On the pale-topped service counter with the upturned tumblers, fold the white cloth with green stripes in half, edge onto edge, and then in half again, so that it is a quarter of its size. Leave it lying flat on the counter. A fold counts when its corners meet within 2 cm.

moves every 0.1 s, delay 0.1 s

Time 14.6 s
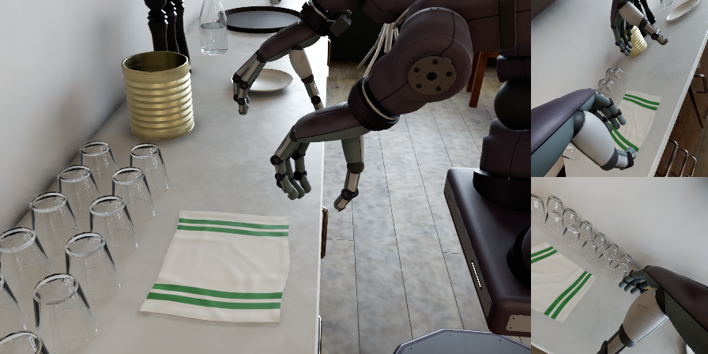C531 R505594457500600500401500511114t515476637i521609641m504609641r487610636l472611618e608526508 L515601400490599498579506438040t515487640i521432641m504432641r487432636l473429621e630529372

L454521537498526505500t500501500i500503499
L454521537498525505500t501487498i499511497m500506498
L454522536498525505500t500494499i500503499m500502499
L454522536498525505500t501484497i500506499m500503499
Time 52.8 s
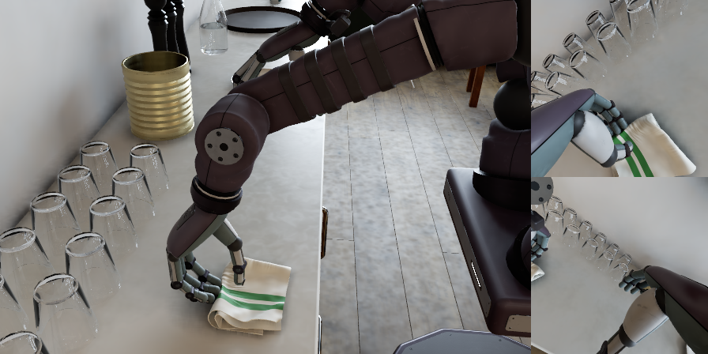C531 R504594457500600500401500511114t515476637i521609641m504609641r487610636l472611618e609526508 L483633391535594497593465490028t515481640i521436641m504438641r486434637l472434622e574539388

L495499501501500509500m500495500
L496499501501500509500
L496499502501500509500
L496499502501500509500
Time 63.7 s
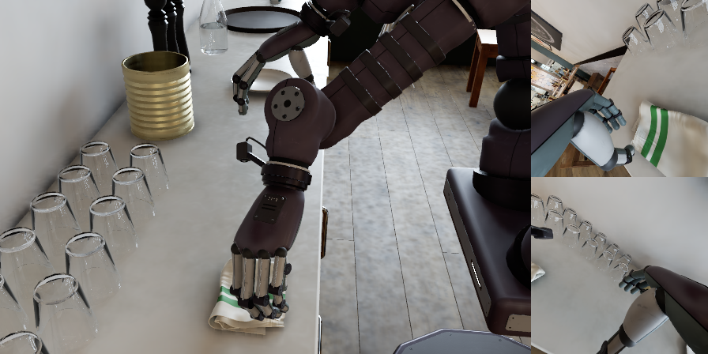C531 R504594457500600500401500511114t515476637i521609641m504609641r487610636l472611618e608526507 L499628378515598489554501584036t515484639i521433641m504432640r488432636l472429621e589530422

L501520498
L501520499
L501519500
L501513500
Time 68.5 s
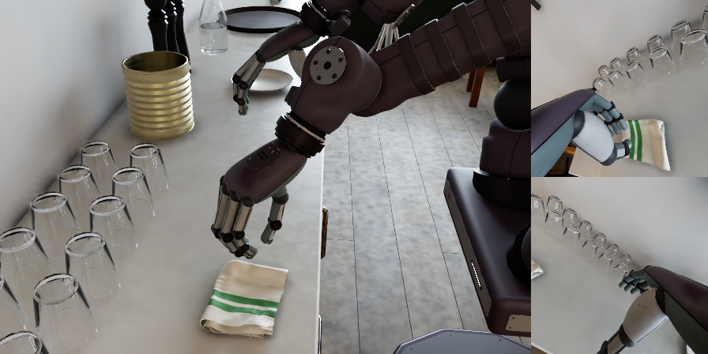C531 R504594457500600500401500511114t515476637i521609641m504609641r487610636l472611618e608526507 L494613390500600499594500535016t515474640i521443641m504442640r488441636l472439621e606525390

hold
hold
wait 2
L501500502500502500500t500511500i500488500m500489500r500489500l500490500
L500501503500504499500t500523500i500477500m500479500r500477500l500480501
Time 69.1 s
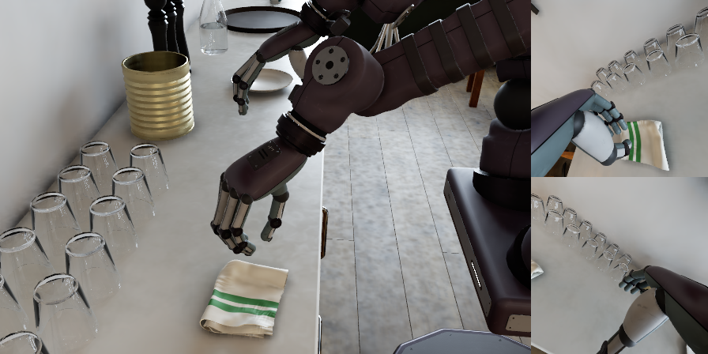C531 R504594457500600500401500511114t515476637i521609641m504609641r487610636l472611618e608526507 L494613391500600500595500532016t515474640i521443641m504442640r488441636l472439621e607525387

L500503504500505499500t500524500i500476500m500482500r500479500l501481501
L499503504500505499500m500485500r500486500l500486500
L499504504500505499500r500494500l500491499
L499504504500505499500
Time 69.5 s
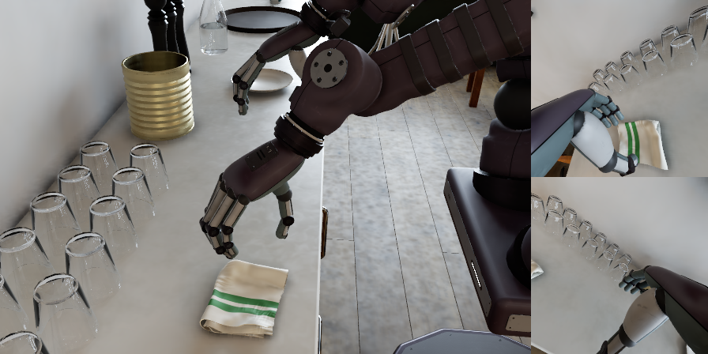C531 R504594457500600500401500511114t515476637i521609641m504609641r487610636l472611618e608526507 L494613392501600500596499528065t515498640i521417641m504420641r487418636l473418622e606525388

L499503504500505499500
L500503504500505499500
L500503504500506499500
L500503504500506499500
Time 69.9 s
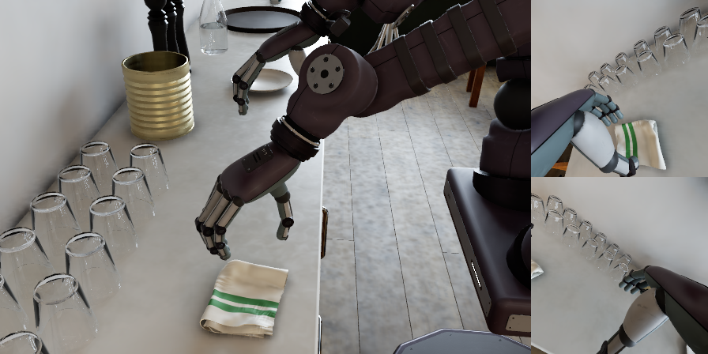C531 R504594457500600500401500511114t515476637i521609641m504609641r487610636l472611618e608526507 L493615393502600500597498523069t515500640i521416641m504416641r487415636l472412621e605525389

L499503505500506499500
L499503505500505499500
L499504505501505499500
L500504505501505499500
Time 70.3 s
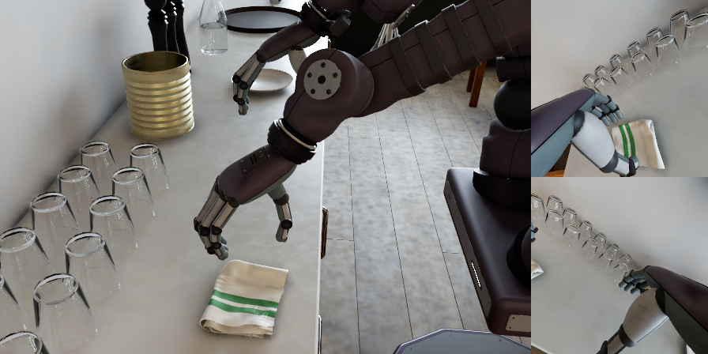C531 R504594457500600500401500511114t515476637i521609641m504609641r487610636l472611618e608526507 L492616394503600500599497517069t515500640i521416641m504416641r487415636l472412621e603525390

L500504504500505499500
L500503504500506499500
L499503504500506500500
L499503504500505500500
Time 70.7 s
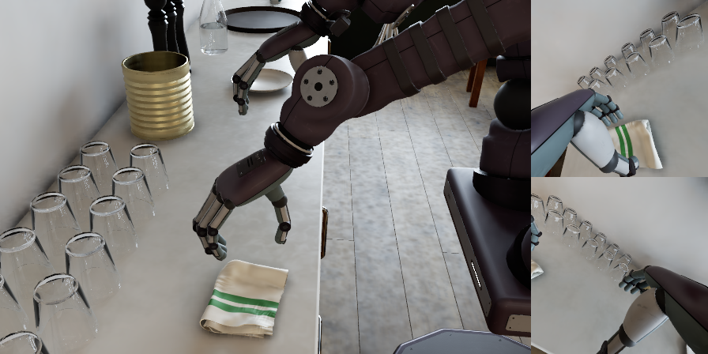C531 R504594457500600500401500511114t515476637i521609641m504609641r487610636l472611618e608526507 L492618396505600500599495511069t515500640i521416641m504416641r487415636l472412621e602526390

L499504504500505499500
L499504505500505499500
L500504505500506499500
L500503505500506499500
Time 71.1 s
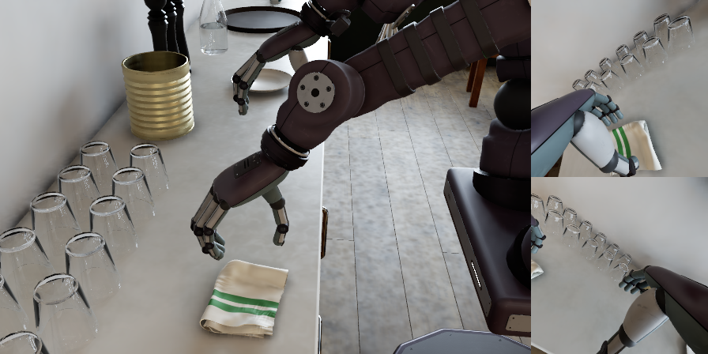C531 R504594457500600500401500511114t515476637i521609641m504609641r487610636l472611618e608526507 L491619397505600499600495505069t515500640i521416641m504416641r487415636l472412621e600526391

L500503504500506499500
L499503504500505499500
L499504504500505499500
L499504504500505499500
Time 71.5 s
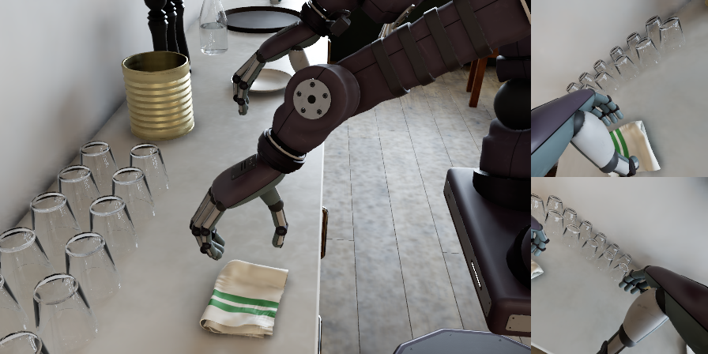C531 R504594457500600500401500511114t515476637i521609641m504609641r487610636l472611618e608526507 L491620398507600499600493498069t515500640i521416641m504416641r487415636l472412621e598526391

L499503505500506499500
L500503505500506499500
L500503504500505499500
L500503504500505499500
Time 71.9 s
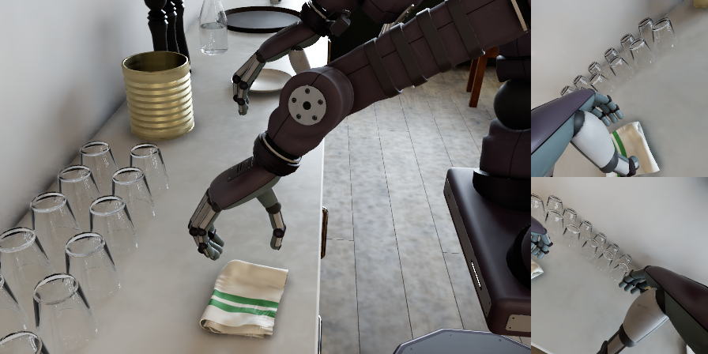C531 R504594457500600500401500511114t515476637i521609641m504609641r487610636l472611618e608526508 L490622399508600499599492493069t515500640i521416641m504416641r487415636l472412621e596527391

L499504504501505499500
L499503504500506499500
L499503504500506499500
L500503504500505499500
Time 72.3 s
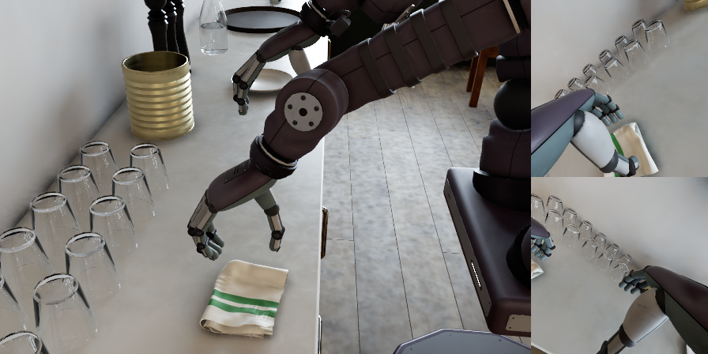C531 R504594457500600500401500511114t515476637i521609641m504609641r487610636l472611618e608526508 L490623400509600498599491487069t515500640i521416641m504416641r487415636l472412621e595528391

L500503503500505499500
L500504503500505499500
L500505503500505500500
L500507504500504500500
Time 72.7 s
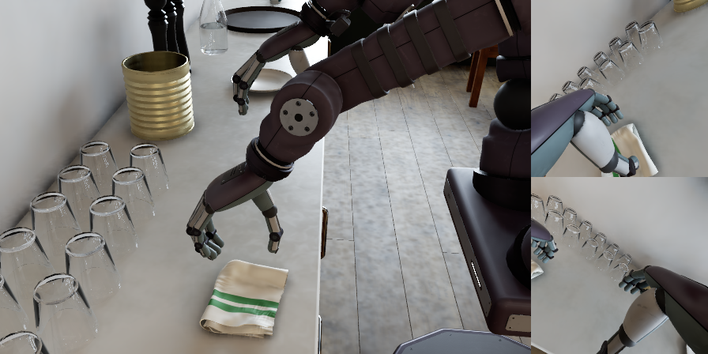C531 R504594457500600500401500511114t515476637i521609641m504609641r487610636l472611618e608526508 L490625401510599498598490481069t515500640i521416641m504416641r487415636l472412621e593528391

L500511503
L500514503
L500517502
L501518501
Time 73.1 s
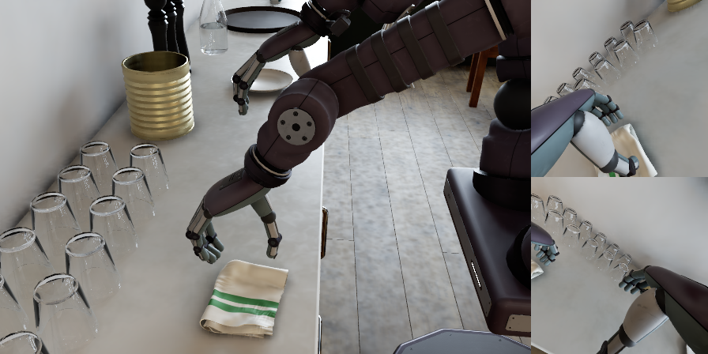C531 R504594457500600500401500511114t515476637i521609641m504609641r487610636l472611618e608526508 L489628402510599497597490478069t515500640i521416641m504416641r487415636l472412621e591529391

L501518501
L501517501
L501512501
hold
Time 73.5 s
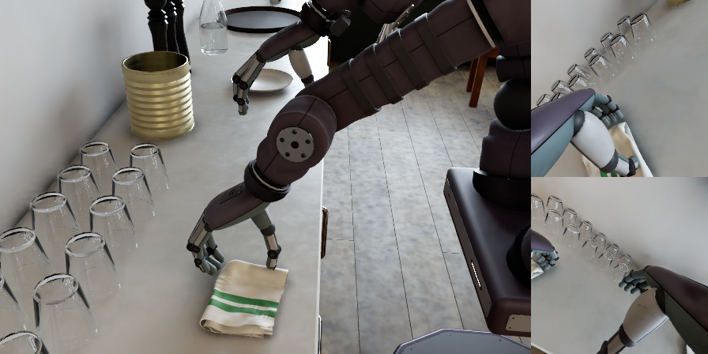C531 R504594457500600500401500511114t515476637i521609641m504609641r487610636l472611618e608526508 L489634402510599497597489478069t515500640i521416641m504416641r487415636l472412621e588530393

hold
hold
hold
L500500499t500495500i500505500m500505500r500505500l500505500
L499500499500499500500
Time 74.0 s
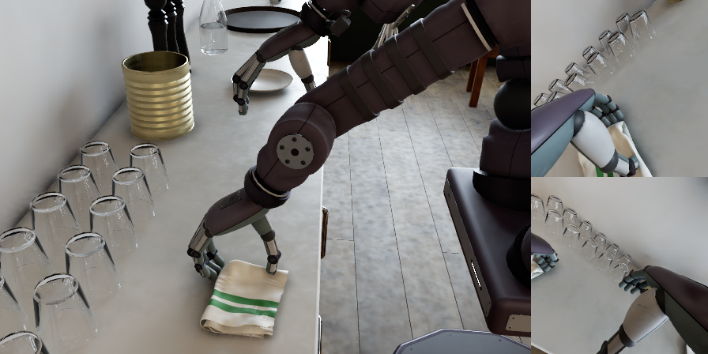C531 R504594457500600500401500511114t515476637i521609641m504609641r487610636l472611618e608526508 L489636402510599497597490478069t515500640i521416641m504416641r487415636l472412621e587530393

L498500499i500505500m500505500r500505500l500505500
L497499500500499499500t500498500i500505500m500504500r500504500l500505500
L498499500500499499500t500498500
L499499500t500498500r500502500
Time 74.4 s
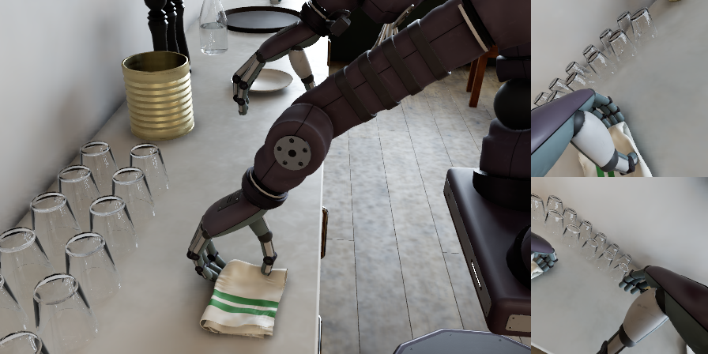C531 R504594457500600500401500511114t515476637i521609641m504609641r487610636l472611618e608526508 L488636402511599497597489479056t515495640i521423641m504423641r487422636l473420621e586530393

Lt500501500r500506500l500505500
Lt500496500i500504500m500502500r500507500l500506500
Lt500493500i500506499m500503500r500506500l500506500
Lt500492499m500504499r500503500
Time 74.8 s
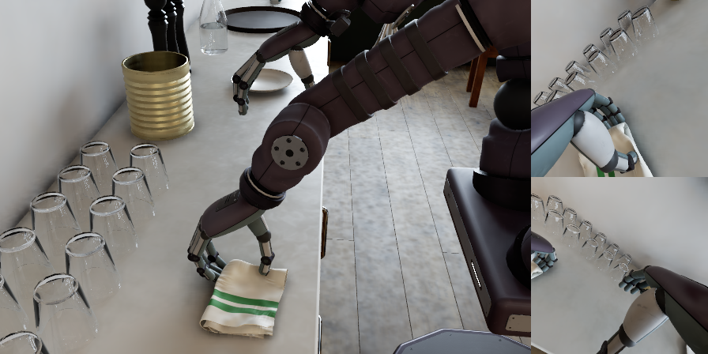C531 R504594457500600500401500511114t515476637i521609641m504609641r487610636l472611618e608526508 L488636402511599498597489479051t515492640i521427641m504425641r487429636l473426621e586531393

Lt500496499i500503499r500503500l500503500
Lt500499500i500501500m500502500r500503500l500503500
Li500502500m500503500r500504500l500504500
Lr500503500
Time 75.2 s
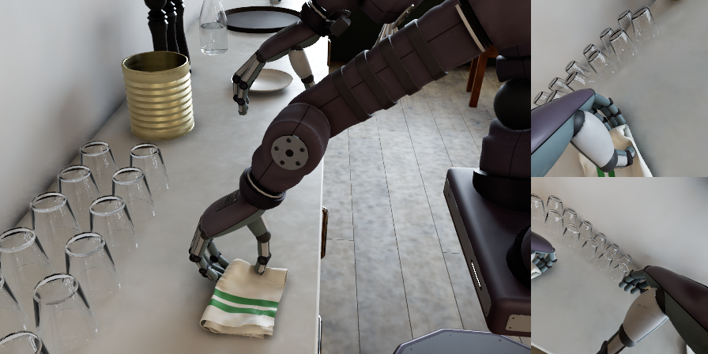C531 R504594457500600500401500511114t515476637i521609641m504609641r487610636l472611618e608526508 L488636402511599498597489479042t515486639i521431640m504428640r488433636l473430621e586531393

Lm500503500r500503500l500503500
Li500501500r500503500l500503500
hold
Li500501501
